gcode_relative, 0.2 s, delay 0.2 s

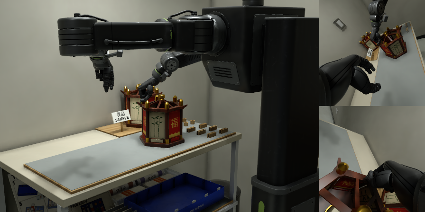R 585 26 175, 1 1 -100, 71 71 2, 0, tips 29 55 86, 17 36 52, 5 34 52, -8 32 50, -19 32 46. L 449 275 285, 0 0 -100, -76 65 0, 34, tips 13 -16 104, 20 -63 106, 5 -63 105, -8 -34 56, -18 -33 50. Base. Camera -704 883 507, 79 -57 -22, -58 -81 0

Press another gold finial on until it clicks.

T1 G91 G1 X0.0 Y0.4 Z6.7
T2 G91 G1 X0.4 Y0.1 Z-0.2 A0.0 B0.0 C0.0 S33.5
